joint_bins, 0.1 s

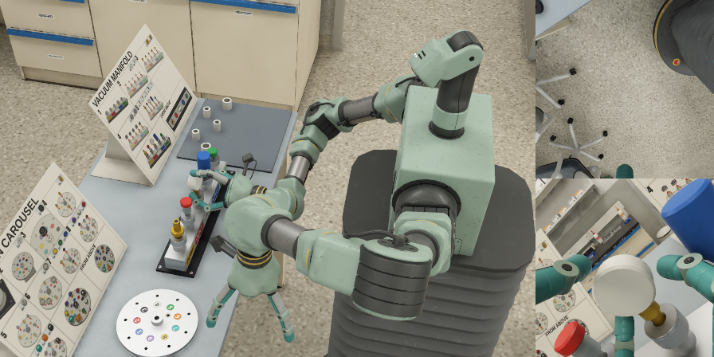R joints 50 27 -95 105 -6 -111 -61, 587 -121 991, 99 -12 2, -2 -31 -95, 60, tips 0 -38 146, 33 19 147, -33 19 147. L joints -9 126 10 130 -84 80 -72, 326 360 1162, 0 0 -100, 0 -100 0, 142, tips 0 82 147, 71 -41 147, -71 -41 147. Torso joints 454. Base. Camera 153 1093 2190, 15 -72 -68, -98 -21 1

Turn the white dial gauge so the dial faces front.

127 128 128 130 128 126 128 109 128 128 128 128 128 128 128 128 128 128 128 128 128 128 128 128 255 128 128 128 128 128 128 128 128 128 128 128 128 128
